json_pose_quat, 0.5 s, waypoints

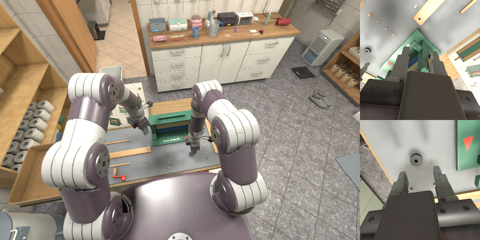R 362 -157 954, -1 0 -100, 100 -8 -1, 50. L 455 108 1100, -1 0 -100, 83 56 -1, 40. Base. Camera 14 -13 1812, 55 -10 -83, -18 -98 0
{"right": {"position": [0.362, -0.157, 0.954], "rotation": [0.002, -0.736, -0.677, 0.003], "gripper": 0.050}, "left": {"position": [0.455, 0.108, 1.100], "rotation": [0.001, -0.470, -0.883, 0.003], "gripper": 0.040}, "base": [0.000, 0.000, 0.000]}

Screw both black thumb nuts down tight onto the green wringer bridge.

{"right": {"position": [0.355, -0.148, 0.941], "rotation": [0.002, -0.710, -0.704, 0.002]}, "left": {"position": [0.399, 0.229, 1.031], "rotation": [0.001, -0.270, -0.963, 0.000], "gripper": 0.043}}
